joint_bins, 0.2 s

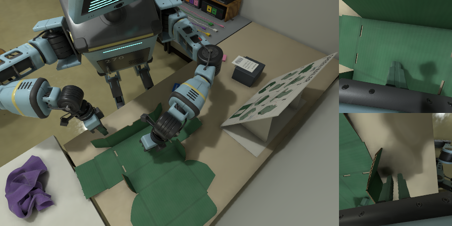R joints 140 55 -109 131 87 -67 -27, 437 -188 47, 14 19 -97, -96 -20 -18, 12. L joints 124 12 -97 70 112 -69 64, 568 -36 17, -17 -39 -91, -22 91 -35, 0. Torso joints 271. Base. Camera 885 -44 714, -53 18 -83, 36 93 -3

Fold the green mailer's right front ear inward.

126 148 116 133 111 130 118 70 127 128 128 127 128 128 127 0 130 128 128 128
